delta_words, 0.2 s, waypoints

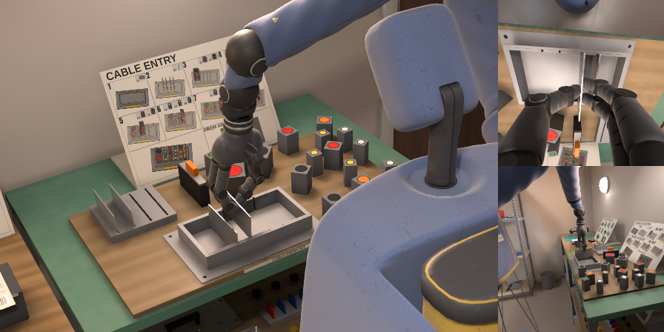R -93 979 1442, -10 99 1, -86 -8 -50, 0, tips 0 -10 176, 15 10 178, -15 9 177. Camera 1972, -3 53 85, 100 7 0

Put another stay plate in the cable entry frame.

R down 1 tipnear 1 ccw 1t500523488i500482491m500483491
